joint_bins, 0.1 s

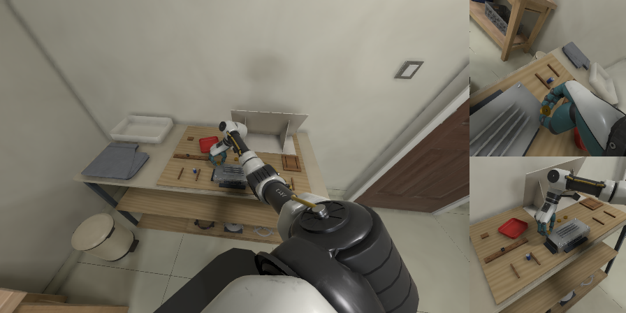R joints 40 24 57 53 -86 -70, 559 -350 78, 0 0 -100, 53 85 0, 16, tips 16 31 123, 23 62 125, 6 62 124, -10 43 56, -22 42 51. Torso joints 414. Base. Head -39 45. Camera 58 -55 719, 54 -44 -72, -63 -78 0

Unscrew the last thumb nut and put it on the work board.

139 126 110 125 124 110 0 128 129 127 128 127 128 128 128 128 128 128 128 128 128 128 128 128 128 128 128 128
